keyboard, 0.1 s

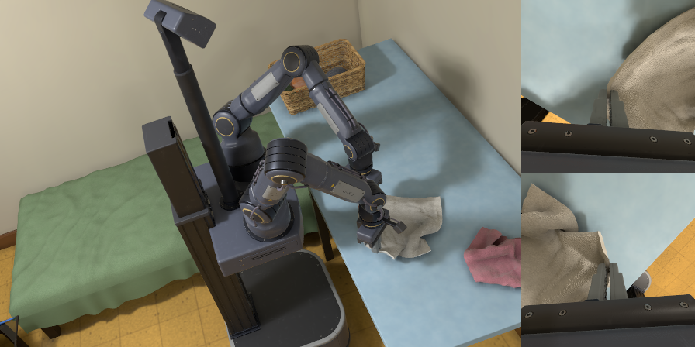R 48 1324 1001, 0 100 0, -58 0 -82, 5. L 44 1328 1209, 0 100 1, 74 1 -67, 4. Base. Camera 2201, -15 68 71, 98 22 0

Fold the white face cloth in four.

R> x1 L> a1 f1 w1
